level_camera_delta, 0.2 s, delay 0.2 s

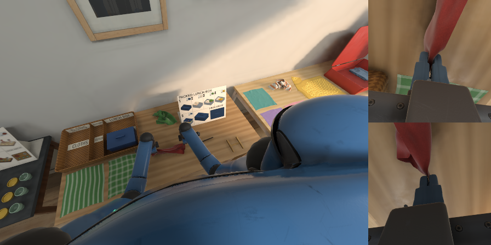R 6 879 360, 0 100 0, -25 0 97, 2. L -217 881 292, 0 100 0, 34 0 -94, 8. Base. Camera 1726, 0 85 52, 100 0 0

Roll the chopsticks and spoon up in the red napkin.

R494490516500490500499 L499488504500500500501 B500500500
